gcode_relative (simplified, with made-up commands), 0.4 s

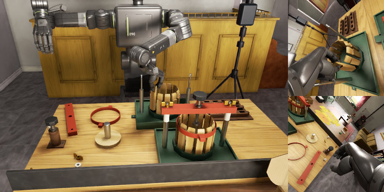R 412 -436 376, 0 0 -100, 97 25 0, 30, tips 15 24 124, 21 69 125, 4 69 125, -12 70 122, -28 72 109. L 460 55 186, -18 -10 -98, 50 -87 -1, 4, tips 15 -37 124, 23 -55 126, 7 -55 126, -10 -43 56, -22 -42 51. Base. Camera 1473 -76 674, -88 7 -46, 7 100 0

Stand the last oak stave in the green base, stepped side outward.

T1 G91 G1 X0.0 Y0.0 Z0.0 A0.0 B0.0 C0.0 S29.9
T2 G91 G1 X0.2 Y2.4 Z-5.7 A1.6 B1.5 C-1.0 S0.0
